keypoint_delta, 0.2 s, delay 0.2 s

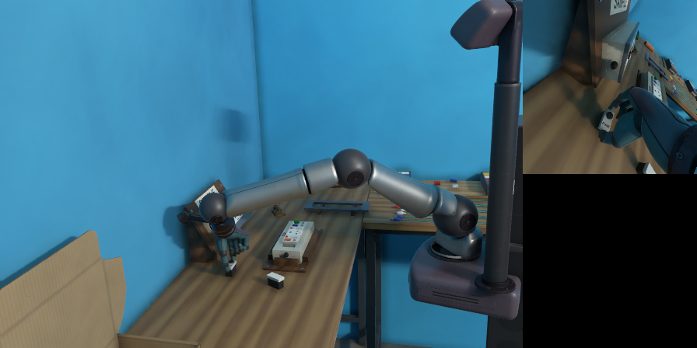R -130 630 1308, 0 100 0, 26 0 97, 26, tips 14 19 124, 15 75 126, 6 43 74, -10 40 66, -22 39 60. Base. Camera 1465, -2 28 96, 100 7 0

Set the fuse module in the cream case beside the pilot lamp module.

R499501500505501516497501486t501511498i501489498m500500497r500500497l501501497 B500500500
